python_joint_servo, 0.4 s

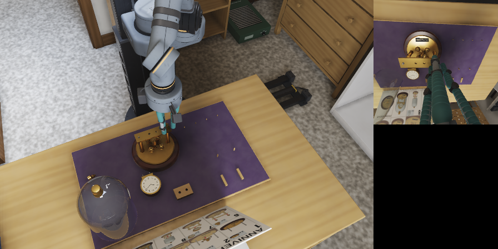R joints -26 59 22 103 -18 65 86, 493 -127 143, 0 0 -100, -68 73 0, 26. Torso joints 730. Base. Camera 1005 -293 975, -49 23 -84, 41 91 0
arm.servo_j([-0.450, 1.036, 0.378, 1.794, -0.314, 1.136, 1.498])
arm.gripper.move(0.026)
torso.move(0.730)
base.move(0.000, 0.000, 0.000)

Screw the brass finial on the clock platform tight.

arm.servo_j([-0.348, 0.911, 0.341, 1.854, -0.304, 1.112, 0.681])
arm.gripper.move(0.025)
